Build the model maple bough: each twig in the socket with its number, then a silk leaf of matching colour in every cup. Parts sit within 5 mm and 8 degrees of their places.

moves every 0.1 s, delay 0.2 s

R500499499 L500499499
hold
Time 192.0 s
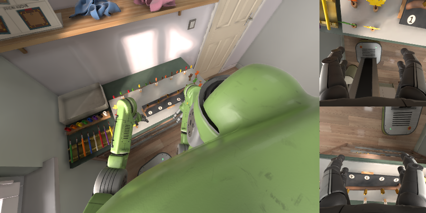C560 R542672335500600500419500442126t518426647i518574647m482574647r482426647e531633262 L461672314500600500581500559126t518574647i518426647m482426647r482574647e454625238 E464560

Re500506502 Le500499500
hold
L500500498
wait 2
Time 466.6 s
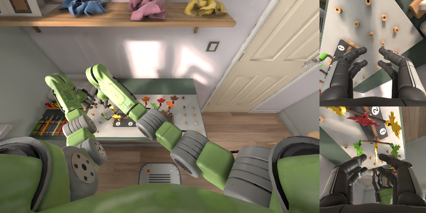C557 R418640349476596516457504410027t518479646i518522646m482521647r482479646e493597291 L376662361517598512441500581027t519521647i518478647m482479647r482521647e413613293 E500557

R500524500
R503517500
R503508499
hold
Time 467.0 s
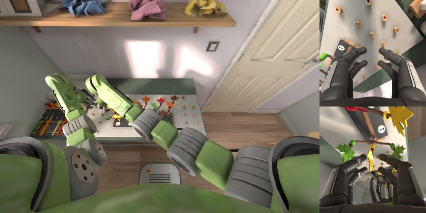C557 R413651349476596516455504411027t518479646i518522646m482521647r482479646e490596291 L377662361517598512441500581027t519521647i518478647m482479647r482521647e413613293 E500557

hold
hold
R502499499
hold
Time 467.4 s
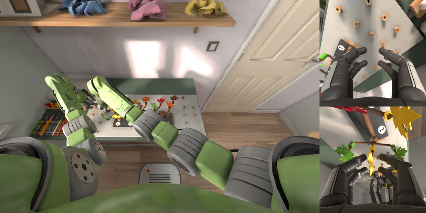C557 R413653349476596516455504411027t518479646i518522646m482521647r482479646e490597291 L376662361517598512441500581027t519521647i518478647m482479647r482521647e413613293 E500557

R503499499
R504499499
hold
hold
R501498498
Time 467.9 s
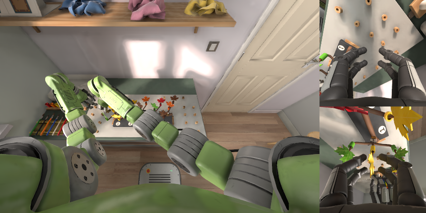C557 R414653349476596516455504411027t518479646i518522646m482521647r482479646e490598290 L377662361517598512441500581027t519521647i518478647m482479647r482521647e413613293 E500557

hold
Rt500504500i500496500m500495500r500505500
R501498498
Rt500504500m500495500
Rt500504500i500496500m500494500r500505500
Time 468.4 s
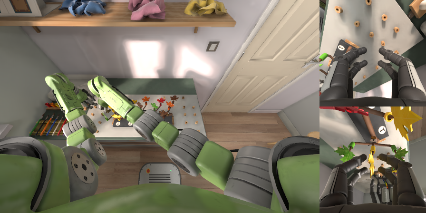C557 R414653349476596516455504411026t518479646i518521646m482520647r482479646e490598290 L377662361517598512441500581027t519521647i518478647m482479647r482521647e413613293 E500557

Rt500504500i500496500m500495500r500505500
Rt500504500m500495500r500505500
Rt500504500i500496500m500494500r500505500
Rt500504500i500496500m500494500r500505500
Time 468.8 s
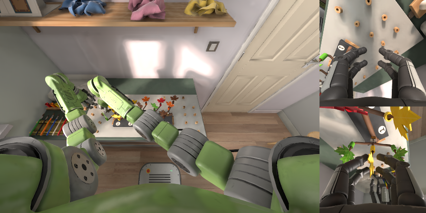C557 R414653349476596516455504411015t518485646i518516646m482514647r482485647e490598290 L377662361517598512441500581027t519521647i518478647m482479647r482521647e413613293 E500557

Rt500504500i500496500m500494499r500505500
Rt500504500i500496500m500495499r500505500
Rt500504500i500496500r500505500
Rt500504501i500496501m500499500r500500499
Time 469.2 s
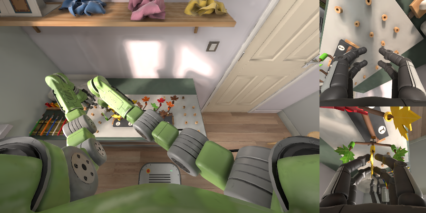C557 R414653349476596516455504411006t518490646i518512646m482507647r482491647e490598290 L377662361517598512441500581027t519521647i518478647m482479647r482521647e413613293 E500557

Rt500504500i500496500r500500499
Rt500501500i500499500m500498499r500503499
R502499498500500502500t500503498i500494497m500492497r500510497
R504498498501500504500t500506497i500490495m500488495r500514495
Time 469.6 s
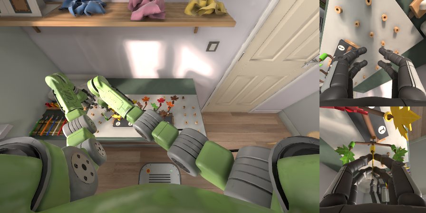C557 R414653349476596516455504411000t518494647i518509647m482507647r482491647e490598290 L376662361517598512441500581027t519521647i518478647m482479647r482521647e413613293 E500557

R506497498501500506500t500506496r500512495
R507496498501500507500
R507497498501500508500m500489495
R506499498502500507500
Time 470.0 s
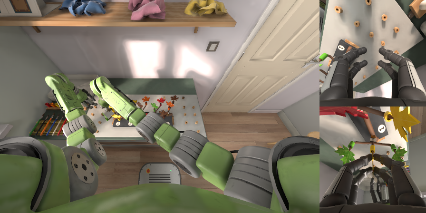C557 R415652348471594517455503411000t518494646i518508646m482506647r482494647e493602289 L377662361517598512441500581027t519521647i518478647m482479647r482521647e413613293 E500557

R505502497502500505500t500506498
R504502497502500504500
R503502498501500503500
Re503497498
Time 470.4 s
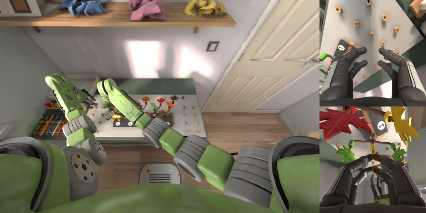C557 R416652348463591519455500411000t518494646i518507646m482506647r482494647e498610287 L376662361517598512441500581027t519521647i518478647m482479647r482521647e413613293 E500557

hold
hold
hold
hold
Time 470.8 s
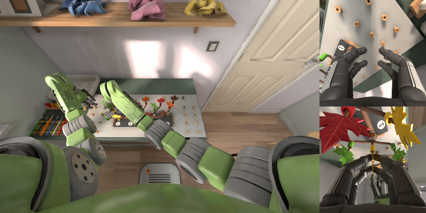C557 R416653348460590520455500411000t518494646i518507646m482506647r482494647e500612286 L376662361517598512441500581027t519521647i518478647m482479647r482521647e413613293 E500557

hold
R500500498
hold
hold
hold
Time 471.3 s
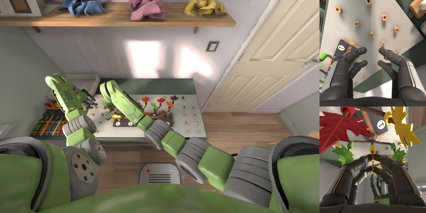C557 R416653348460590520455500411000t518494646i518507646m482506647r482494647e499612286 L376662361517598512441500581027t519521647i518478647m482479647r482521647e413613293 E500557

hold
R501499499
hold
hold
R500499500
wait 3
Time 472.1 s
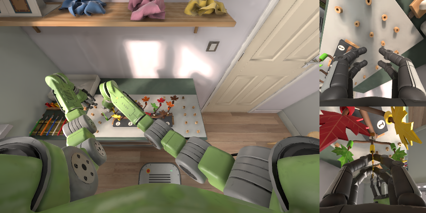C557 R416653348460590520455500411000t518494646i518507646m482506647r482494647e499611286 L376662361517598512441500581027t519521647i518478647m482479647r482521647e413613293 E500557

hold
hold
hold
hold
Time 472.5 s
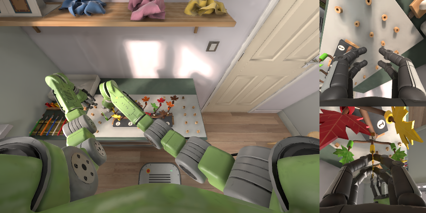C557 R416653348460590520455500411000t518494646i518507646m482506647r482494647e499611286 L376662361517598512441500581027t519521647i518478647m482479647r482521647e413613293 E500557

hold
hold
hold
hold
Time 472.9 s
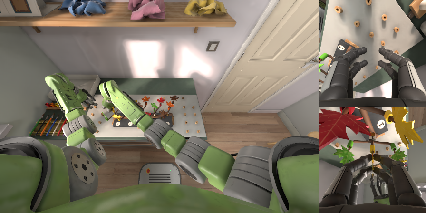C557 R416653348460590520455500411000t518494646i518507646m482506647r482494647e499611286 L376662361517598512441500581027t519521647i518478647m482479647r482521647e413613293 E500557

Rt500503498i500496498m500494497r500505498
Rt500501500i500499500m500499500r500501500
Rt500499500i500501500m500501500r500499500
Rt500498500i500502500m500502500r500498500
